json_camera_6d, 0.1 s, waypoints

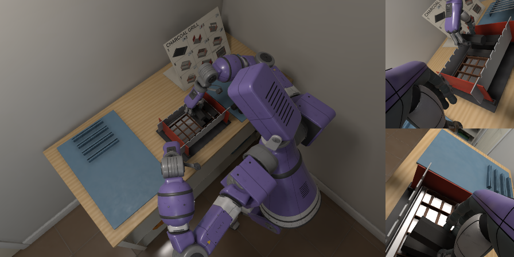R 19 -92 1226, 17 36 92, -82 57 -7, 27, tips 15 27 124, 24 68 125, 6 68 125, -10 42 58. L -68 120 1028, -1 46 89, 16 88 -45, 28, tips 15 -25 125, 23 -68 126, 6 -68 126, -10 -40 66. Base. Camera 1222, 1 -46 -89
{"right": {"position": [0.019, -0.092, 1.226], "rotation": [0.548, 0.742, -0.386, -0.820, 0.568, -0.071], "gripper": 0.027, "thumb": [0.015, 0.027, 0.124], "index": [0.024, 0.068, 0.125], "middle": [0.006, 0.068, 0.125], "ring": [-0.010, 0.042, 0.058]}, "left": {"position": [-0.068, 0.120, 1.028], "rotation": [0.987, -0.135, 0.085, 0.159, 0.877, -0.454], "gripper": 0.028, "thumb": [0.015, -0.025, 0.125], "index": [0.023, -0.068, 0.126], "middle": [0.006, -0.068, 0.126], "ring": [-0.010, -0.040, 0.066]}, "base": [0.000, 0.000, 0.000]}

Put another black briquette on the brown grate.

{"right": {"position": [-0.003, -0.070, 1.221], "rotation": [0.671, 0.659, -0.340, -0.732, 0.663, -0.159], "gripper": 0.012, "thumb": [0.017, 0.033, 0.123], "index": [0.024, 0.066, 0.125], "middle": [0.006, 0.066, 0.124], "ring": [-0.010, 0.041, 0.059]}, "left": {"position": [-0.068, 0.119, 1.028], "rotation": [0.988, -0.132, 0.082, 0.154, 0.880, -0.450], "gripper": 0.028, "thumb": [0.015, -0.025, 0.125], "index": [0.023, -0.068, 0.126], "middle": [0.006, -0.068, 0.126], "ring": [-0.010, -0.040, 0.066]}, "base": [0.000, 0.000, 0.000]}
